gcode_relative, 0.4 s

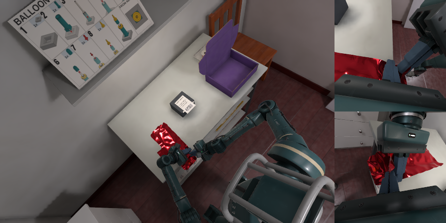R 443 -37 31, 54 49 -68, 83 -20 51, 2. L 473 -46 16, -13 -74 -66, -98 18 -2, 0. Base. Camera 162 118 1247, 43 -19 -88, -71 -67 -20

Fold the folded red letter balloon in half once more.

T1 G91 G1 X-6.2 Y1.6 Z-5.6 A-3.3 B-13.6 C0.5 S2.5
T2 G91 G1 X-0.1 Y-0.1 Z0.5
